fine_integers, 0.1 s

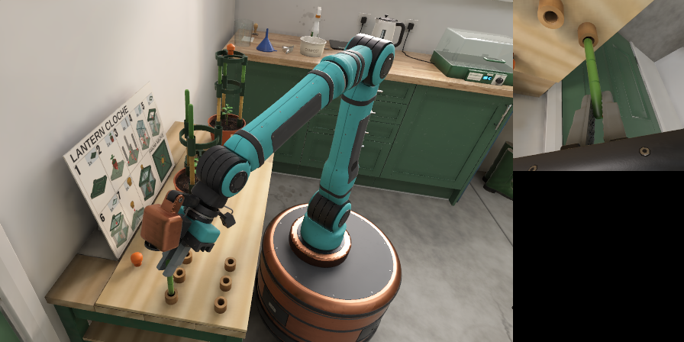R 470 606 125, 36 53 -77, -83 56 0, 11. Camera 282 994 675, 7 -81 -58, -98 -15 10
46964,60604,12502,-11711,22017,4214,1060

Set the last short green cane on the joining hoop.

46663,58651,18230,-11271,22149,4143,0
